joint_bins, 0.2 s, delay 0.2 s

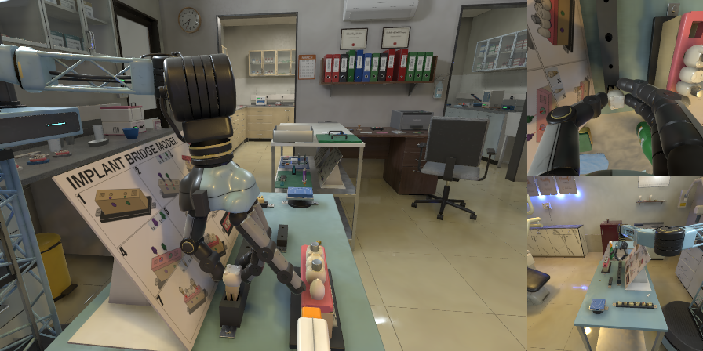R joints -37 93 -86 98 99 84 -63, 773 -119 952, 11 0 -99, 99 2 11, 24, tips 0 -23 175, 30 12 175, 0 24 179, -30 108 171. Torso joints 644. Camera 916 -481 1224, -23 93 -29, 97 23 -1

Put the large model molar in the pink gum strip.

128 130 128 129 130 128 128 15 128 127 129 128 130 129 128 130 128 128 128 128 132
